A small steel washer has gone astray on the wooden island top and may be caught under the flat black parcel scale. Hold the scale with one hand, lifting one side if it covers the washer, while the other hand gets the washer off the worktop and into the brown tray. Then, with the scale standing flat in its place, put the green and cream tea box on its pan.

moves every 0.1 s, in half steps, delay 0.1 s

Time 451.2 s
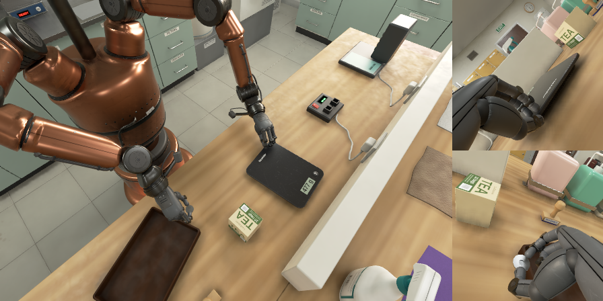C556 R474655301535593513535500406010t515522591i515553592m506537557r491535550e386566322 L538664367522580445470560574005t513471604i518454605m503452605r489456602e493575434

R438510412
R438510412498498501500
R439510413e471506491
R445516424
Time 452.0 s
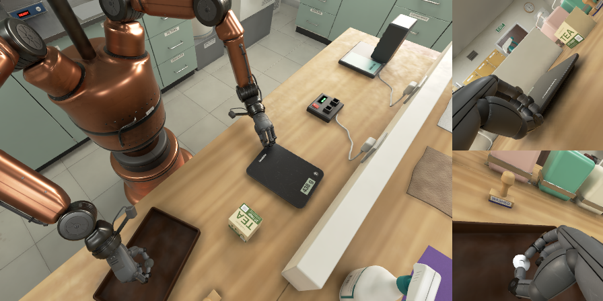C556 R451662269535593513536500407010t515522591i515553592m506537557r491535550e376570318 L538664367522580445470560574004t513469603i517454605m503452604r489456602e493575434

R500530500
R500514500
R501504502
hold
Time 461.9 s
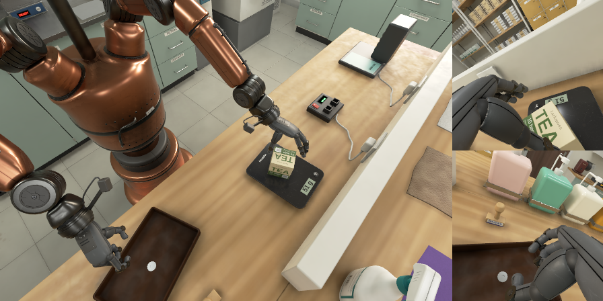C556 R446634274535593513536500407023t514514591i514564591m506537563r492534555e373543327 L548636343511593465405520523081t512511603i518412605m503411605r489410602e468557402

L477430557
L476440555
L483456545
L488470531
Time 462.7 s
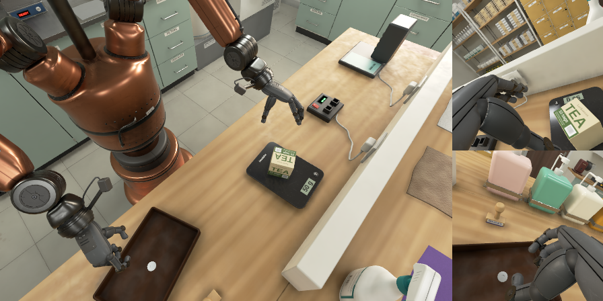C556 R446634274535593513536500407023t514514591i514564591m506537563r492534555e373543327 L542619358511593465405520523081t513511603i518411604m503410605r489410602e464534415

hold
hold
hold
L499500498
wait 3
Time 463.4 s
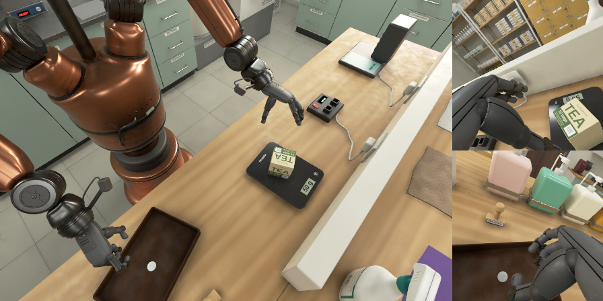C556 R446634274535593513536500407023t514514591i514564591m506537563r492534555e373543327 L542620357511593465405520523081t513511603i518411604m503410605r489410602e464534415

hold
hold
hold
hold
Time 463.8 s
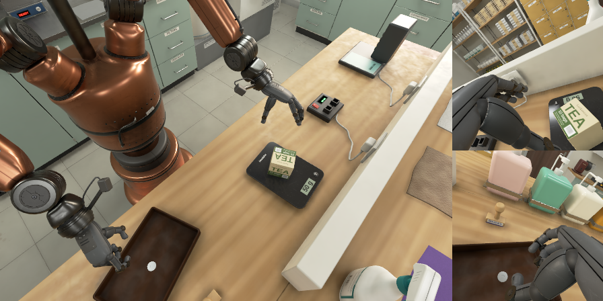C556 R446634274535593513536500407023t514514591i514564591m506537563r492534555e373543327 L542620357511593465405520523081t513511603i518411604m503410605r489410602e464534415

hold
hold
hold
hold
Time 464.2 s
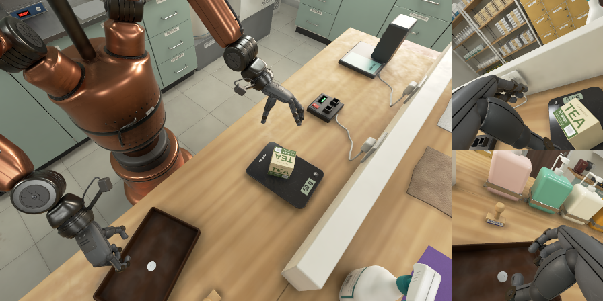C556 R446634274535593513536500407023t514514591i514564591m506537563r492534555e373543327 L542620357511593465405520523081t513511603i518411604m503410605r489410602e464534415

done
